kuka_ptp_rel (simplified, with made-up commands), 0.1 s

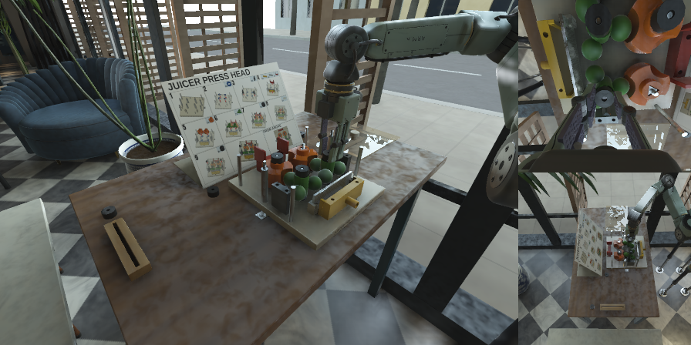R joints 73 111 -78 127 -66 87 149, 589 -33 114, 0 0 -100, 100 -7 0, 29. Torso joints 611. Base. Camera 272 478 422, 64 -55 -54, -66 -75 -1

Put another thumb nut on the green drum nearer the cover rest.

PTP_REL {A1 0.14, A2 0.55, A3 -0.18, A4 0.02, A5 0.33, A6 -0.47, A7 3.52}
GRIP(20.0)
